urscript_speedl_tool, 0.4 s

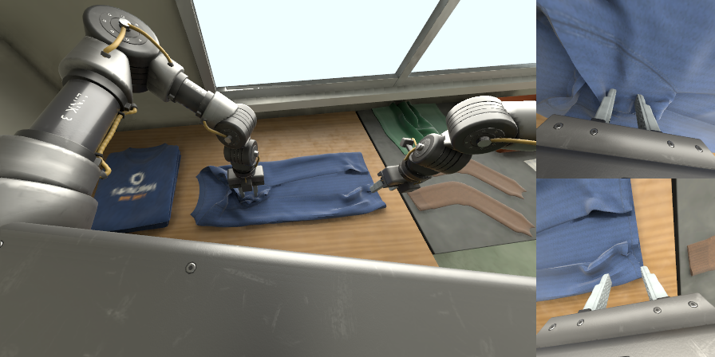R 374 520 263, -1 99 10, 99 0 13, 52. L -68 586 273, 2 99 -14, 99 0 13, 34. Base. Head 6 60. Camera 612, 0 87 50, 100 0 0

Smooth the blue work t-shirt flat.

speedl(in_tool([0.000, 0.000, 0.000, 0.00, 0.00, 0.00]), a=5) # right
rq_move(134) # right
speedl(in_tool([-0.006, -0.003, -0.009, 0.00, 0.00, 0.00]), a=5) # left
rq_move(190) # left
set_base([0.000, 0.000, 0.000])
set_head([0.00, 0.00])
